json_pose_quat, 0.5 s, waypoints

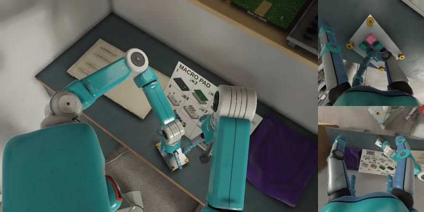R 419 35 559, 0 0 -100, -1 100 0, 126, tips 0 -73 123, 72 0 123, 0 72 123, -72 0 123. L 391 213 56, 0 0 -100, 96 26 1, 7, tips 0 9 123, 95 0 110, 0 -11 123, -93 0 111. Base. Camera 194 -184 1245, 15 46 -88, 97 -25 4
{"right": {"position": [0.419, 0.035, 0.559], "rotation": [0.002, 0.003, -1.000, 0.000], "gripper": 0.126, "thumb": [0.000, -0.073, 0.123], "index": [0.072, 0.000, 0.123], "middle": [0.000, 0.072, 0.123], "ring": [-0.072, 0.000, 0.123]}, "left": {"position": [0.391, 0.213, 0.056], "rotation": [0.000, 0.606, 0.795, 0.003], "gripper": 0.007, "thumb": [0.000, 0.009, 0.123], "index": [0.095, 0.000, 0.110], "middle": [0.000, -0.011, 0.123], "ring": [-0.093, 0.000, 0.111]}, "base": [0.000, 0.000, 0.000]}

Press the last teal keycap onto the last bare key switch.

{"left": {"position": [0.390, 0.214, 0.053], "gripper": 0.000, "thumb": [0.000, 0.001, 0.121], "index": [0.096, 0.000, 0.109], "middle": [0.000, 0.000, 0.120], "ring": [-0.095, 0.000, 0.109]}}
